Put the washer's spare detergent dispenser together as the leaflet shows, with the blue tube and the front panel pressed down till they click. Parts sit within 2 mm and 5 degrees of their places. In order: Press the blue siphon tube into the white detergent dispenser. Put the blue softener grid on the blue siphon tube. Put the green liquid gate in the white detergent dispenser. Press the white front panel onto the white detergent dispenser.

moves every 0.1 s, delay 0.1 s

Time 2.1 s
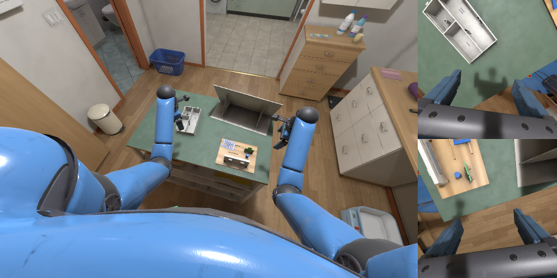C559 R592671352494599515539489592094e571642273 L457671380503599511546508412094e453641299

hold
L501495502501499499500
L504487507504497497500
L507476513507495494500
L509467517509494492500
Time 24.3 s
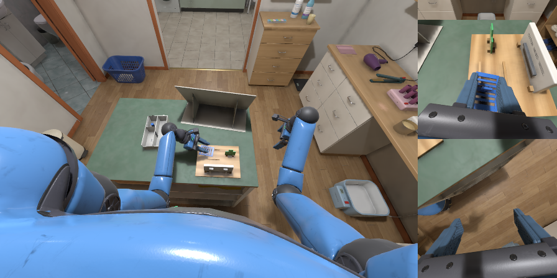C559 R592671352494599515539489592094e571642273 L500686345577564495481515403036e452652269

L500508500
hold
L500500500
L500500500500500500464
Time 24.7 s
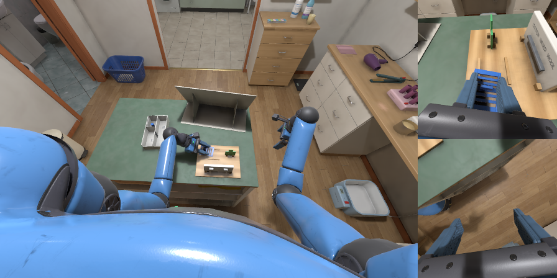C559 R592671352494599515539489592094e571642273 L500690345577563496481518403036e452652267

hold
hold
hold
hold
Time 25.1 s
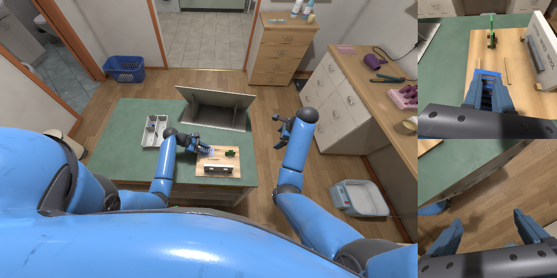C559 R592671352494599515539489592094e571642273 L500690345577563496481518403021e452652268

hold
L500498500
L499490500
L498482501500499500500
L491478505499495499500
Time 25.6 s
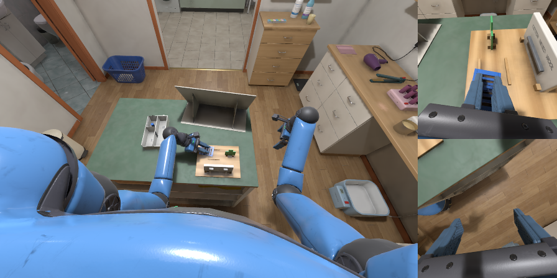C559 R592671352494599515539489592094e571642273 L500688345577563496481518403021e452652267

L483478511499489499500
L477482515499485499500
L473486517498483499500
L472489518498483499500
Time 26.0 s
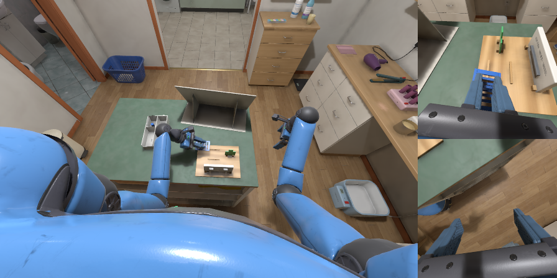C559 R592671352494599515539489592094e571642273 L494679349578563507496517401021e451652266

L472492519499483499500
L471493519499482499500
L470493518499482499500
L470494518499482499500
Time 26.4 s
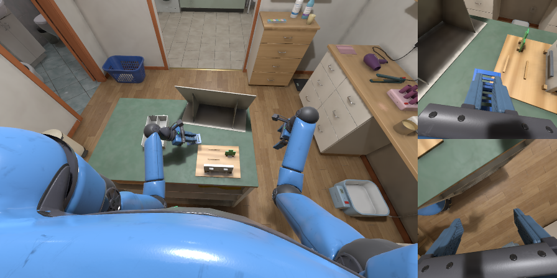C559 R592671352494599515539489592094e571642273 L481675358575561526522514403021e450652265

L470495518498482499500
L470495518498482499500
L470495519499482499500
L470495518499482499500
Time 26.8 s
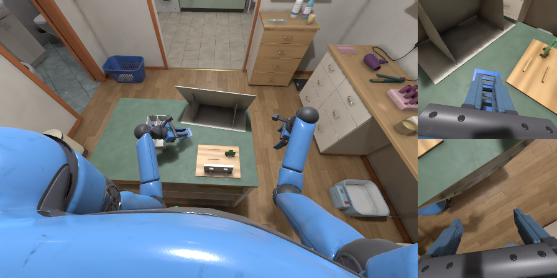C559 R592671352494599515539489592094e571642273 L467673366566561544548511413021e449652264

L469496518499482499500
L469496518499482499500
L468495517498482499500
L469495517498482499500
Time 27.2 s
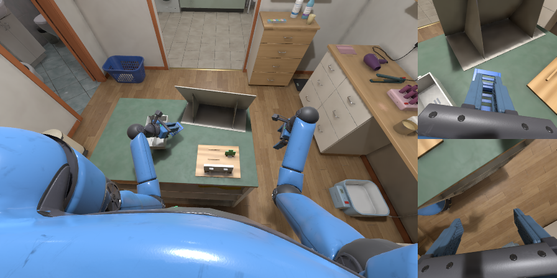C559 R592671352494599515539489592094e571642273 L454671374553561559570508429021e448652265

L468496518499482499500
L468497517499483499500
L468497517499483499500
L468498517498482499500
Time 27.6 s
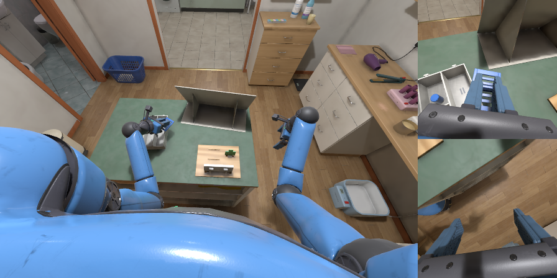C559 R592671352494599515539489592094e571642273 L440669381537561570586505450021e446652268

L468499516498482499500
L468501516499482499500
L468503516499482499500
L469507515498482499500
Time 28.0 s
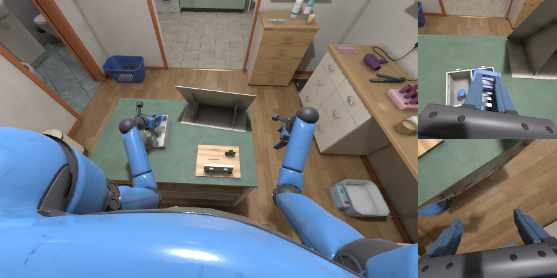C559 R592671352494599515539489592094e571642273 L425669389519563576597502474021e444651273

L472511513498483500500
L482514508499486500500
L492514503500491500500
L498509500500495500500
